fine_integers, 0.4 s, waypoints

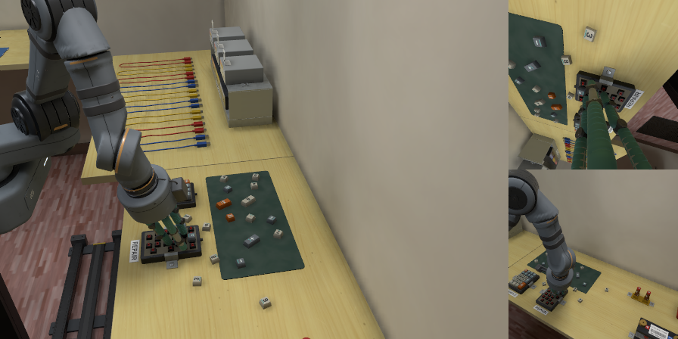R 442 -82 40, 24 27 -93, -55 -75 -36, 30. Base. Camera 486 -831 687, 14 83 -54, 98 -17 -1
44171,-8208,4031,-26560,8755,-2004,3001,0,0,0

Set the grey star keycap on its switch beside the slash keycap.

44173,-8227,4012,-26560,8764,-2020,1804,1,7,0
